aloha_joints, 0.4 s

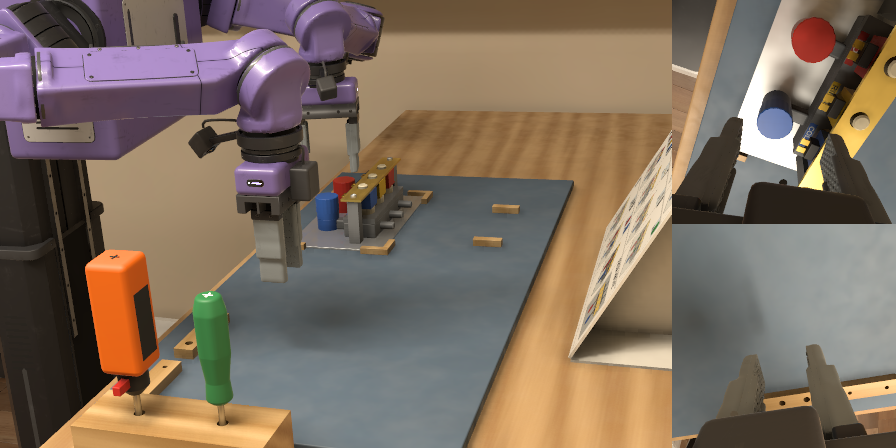R joints 128 84 50 115 -54 -104 66, 430 -391 127, 0 0 -100, -6 -100 0, 35. L joints 69 28 105 120 -56 -131 -125, 364 30 113, 1 0 -100, 99 16 1, 62. Torso joints 742. Base. Camera 807 -1419 558, -27 90 -34, 96 27 -7
[1.209, 0.484, 1.840, 2.100, -0.984, -2.280, -2.176, 0.66, 2.237, 1.459, 0.868, 2.003, -0.950, -1.821, 1.150, 0.37, 0.742, 0.000, 0.000, 0.000]

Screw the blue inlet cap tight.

[1.497, 0.416, 1.788, 1.774, -0.819, -2.210, -1.716, 1.00, 2.238, 1.459, 0.869, 2.003, -0.949, -1.821, 1.150, 0.37, 0.741, 0.000, 0.000, 0.000]
